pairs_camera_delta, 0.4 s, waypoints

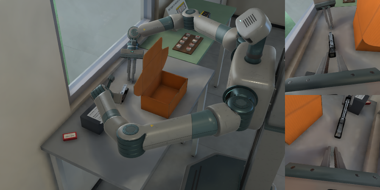R -67 -92 1950, -7 100 -1, -99 -7 8, 13. L -135 21 1734, 17 9 98, 97 17 -18, 26. Base. Camera 1236, 0 -75 -66

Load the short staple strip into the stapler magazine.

R: position x=-5 y=-26 z=-43 rotation rx=+1.0 ry=+0.9 rz=+0.5 grip=-3 | L: position x=+0 y=+1 z=+1 rotation rx=-0.3 ry=-0.1 rz=+0.1 grip=-5 | base forward=+0 left=+0 turn_left=+0.0
